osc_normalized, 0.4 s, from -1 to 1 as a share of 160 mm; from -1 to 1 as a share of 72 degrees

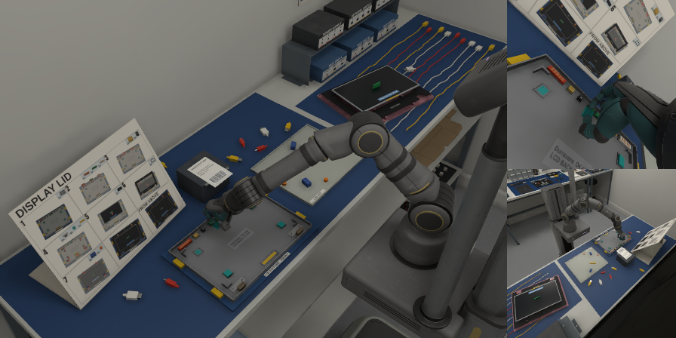R 513 297 47, 0 0 -100, 100 -1 0, 7, tips 14 25 91, 16 51 92, 6 38 52. Base. Camera -199 975 1169, 48 -56 -68, -76 -65 0

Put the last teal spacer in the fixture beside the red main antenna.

[-0.007, 0.339, -0.081, -0.003, 0.003, -0.011, 1.00, 0.000, 0.000, 0.000, 0.000, 0.000, 0.000, 0.000, 0.000, 0.000, 0.000, 0.000, 0.000]
